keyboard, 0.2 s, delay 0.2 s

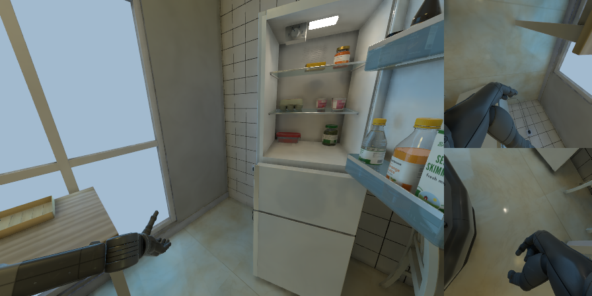R 348 1047 -141, -13 91 -40, 29 42 86, 20, tips 15 23 124, 15 71 125, 6 43 74, -10 40 66, -22 39 59. L -264 453 482, 5 5 100, 0 -100 5, 96, tips 15 16 122, 21 -106 124, 4 -109 124, -12 -110 120, -27 -104 102. Base. Head 19 9. Camera 1315, -2 29 96, 100 5 0

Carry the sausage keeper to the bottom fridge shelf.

L> s1 x1 little -1 -1 -1 B 1 2 3.9
